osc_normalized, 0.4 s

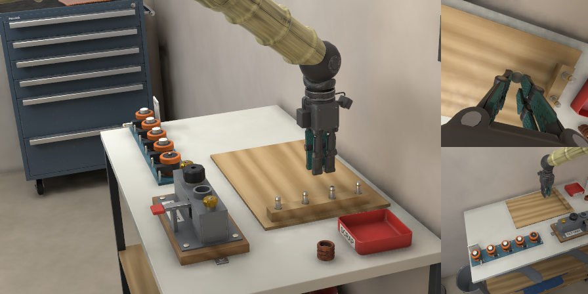R 935 -278 66, 0 0 -100, -4 -100 0, 20. Camera 311 -1546 686, 28 88 -38, 95 -32 -6

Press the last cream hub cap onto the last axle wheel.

[-0.452, 0.365, 0.089, 0.000, 0.000, 0.000, 1.00]
